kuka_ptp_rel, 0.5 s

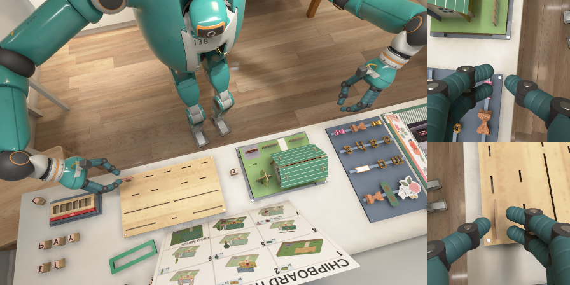R joints 4 76 5 86 110 -77 7, 388 -481 893, 24 53 -81, 95 -29 9, 16, tips 0 -17 146, 12 15 147, -12 16 147. L joints 54 50 -19 83 79 -96 14, 538 256 950, 10 -41 -91, -96 21 -20, 11, tips 0 15 145, 12 -13 147, -12 -13 147. Torso joints 482. Base. Camera 657 -251 1524, -33 14 -93, 47 88 -3

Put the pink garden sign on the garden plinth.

R: PTP_REL {A1 0.58, A2 -2.42, A3 -1.84, A4 -2.15, A5 -1.60, A6 0.94, A7 -2.49}
R: GRIP(16.2)
L: GRIP(11.6)
